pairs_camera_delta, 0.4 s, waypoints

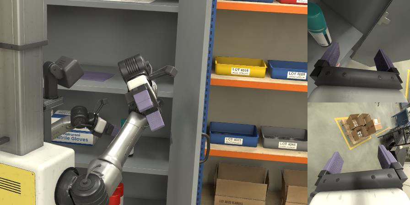R -7 34 1365, 29 75 -59, -29 -52 -80, 94. L -160 122 2173, 83 36 42, 39 15 -91, 94. Base. Camera 917, 5 -96 -28

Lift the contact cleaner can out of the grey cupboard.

R: position x=-90 y=-60 z=+44 rotation rx=-12.5 ry=+22.0 rz=-1.5 | L: position x=-20 y=+30 z=+81 rotation rx=+8.1 ry=-1.2 rz=-8.0 | base forward=+0 left=+0 turn_left=+0.0
